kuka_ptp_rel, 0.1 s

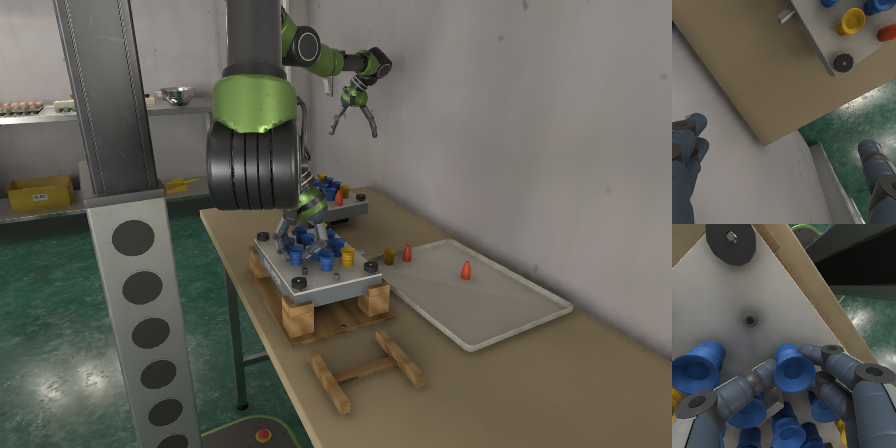R joints -65 -33 121 -32 -94 -76, 189 -89 119, -8 11 -99, -77 63 13, 11, tips 0 -11 141, 12 20 146, -12 14 146. L joints 16 48 39 -35 -109 -62, 647 449 241, 0 1 -100, -77 64 1, 126, tips 0 75 145, 12 -74 147, -12 -74 147. Torso joints 843. Base. Camera -156 -851 535, 45 80 -38, 87 -49 1

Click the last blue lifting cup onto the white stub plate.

R: PTP_REL {A1 -0.14, A2 -0.20, A3 1.06, A4 -0.03, A5 -0.79, A6 -0.34}
R: GRIP(0.0)
L: PTP_REL {A1 -0.01, A2 -0.13, A3 0.29, A4 -0.03, A5 -0.12, A6 -0.08}
